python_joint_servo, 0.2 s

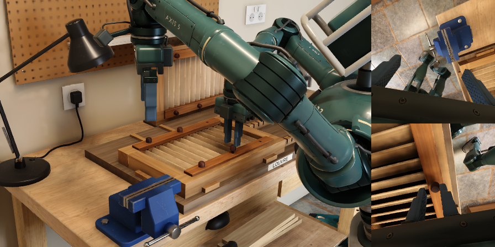R joints 123 33 -109 120 -66 77 15, 353 -94 122, 0 0 -100, -91 42 0, 24. L joints 152 46 -125 81 127 -110 59, 420 318 347, 0 0 -100, 50 -87 0, 110. Torso joints 352. Base. Camera 62 1058 621, 33 -87 -36, -93 -36 2
right.servo_j([2.145, 0.572, -1.902, 2.089, -1.152, 1.345, 0.254])
right.gripper.move(0.024)
left.servo_j([2.647, 0.795, -2.179, 1.418, 2.219, -1.911, 1.029])
left.gripper.move(0.110)
torso.move(0.352)
base.move(0.000, 0.000, 0.000)

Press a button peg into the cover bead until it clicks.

right.servo_j([2.135, 0.579, -1.907, 2.066, -1.160, 1.353, 0.227])
